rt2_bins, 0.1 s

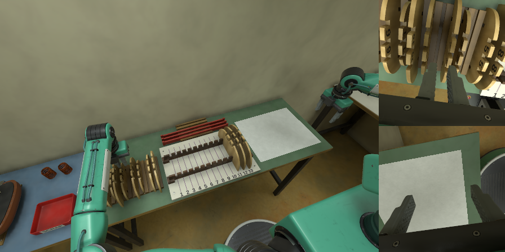R 493 -410 981, 0 0 -100, -100 1 0, 82. L 564 586 978, 0 -1 -100, -1 -100 1, 16. Base. Camera 106 392 1646, 63 -17 -76, -31 -95 -5

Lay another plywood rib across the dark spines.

0 128 128 128 128 128 128 65 128 140 125 128 128 128 218 128 128 128
